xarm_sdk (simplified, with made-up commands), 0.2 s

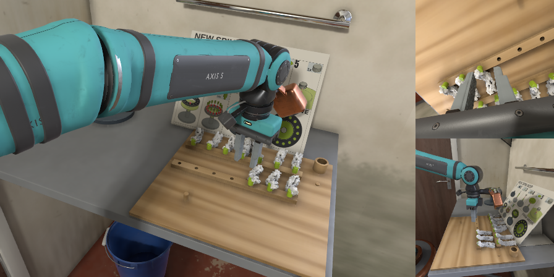R 638 -254 107, 0 1 -100, 31 95 1, 30. Camera 53 -305 545, 80 20 -56, 28 -96 7
arm.set_servo_cartesian([638.0, -254.1, 106.8, 179.5, 0.0, 162.2])
arm.set_gripper_position(229)

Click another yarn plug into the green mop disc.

arm.set_servo_cartesian([628.1, -269.7, 80.9, 179.8, 0.1, 164.5])
